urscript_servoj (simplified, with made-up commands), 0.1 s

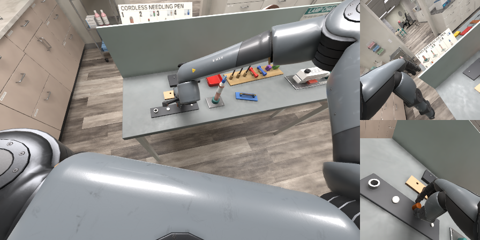R joints 103 30 -108 100 -125 47 -89, 488 83 34, 2 0 -100, 93 38 2, 3, tips 16 32 123, 25 59 124, 6 44 73, -13 40 65. L joints 83 107 -46 118 95 -88 51, 500 362 451, 0 0 -100, -97 -26 0, 96, tips 17 13 122, 29 -106 123, 6 -107 125, -18 -107 121. Torso joints 674. Base. Head 10 62. Camera 114 11 550, 47 8 -88, 17 -98 0
right: servoj([1.8023, 0.5231, -1.8793, 1.7447, -2.1736, 0.8227, -1.5548])
right: rq_move(246)
right: set_thumb([0.016, 0.032, 0.123])
right: set_index([0.025, 0.059, 0.124])
right: set_middle([0.006, 0.044, 0.073])
right: set_ring([-0.013, 0.040, 0.065])
left: servoj([1.4465, 1.8657, -0.8059, 2.0604, 1.6523, -1.5424, 0.8851])
left: rq_move(0)
left: set_thumb([0.017, 0.013, 0.122])
left: set_index([0.029, -0.106, 0.123])
left: set_middle([0.006, -0.107, 0.125])
left: set_ring([-0.018, -0.107, 0.121])
set_torso([0.674])
set_base([0.000, 0.000, 0.0000])
set_head([0.1749, 1.0768])

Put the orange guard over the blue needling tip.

right: servoj([1.8088, 0.5267, -1.8749, 1.7484, -2.1636, 0.8313, -1.5538])
right: rq_move(255)
right: set_thumb([0.018, 0.041, 0.120])
right: set_index([0.024, 0.051, 0.121])
right: set_middle([0.006, 0.044, 0.070])
right: set_ring([-0.013, 0.040, 0.062])
set_head([0.1747, 1.0748])
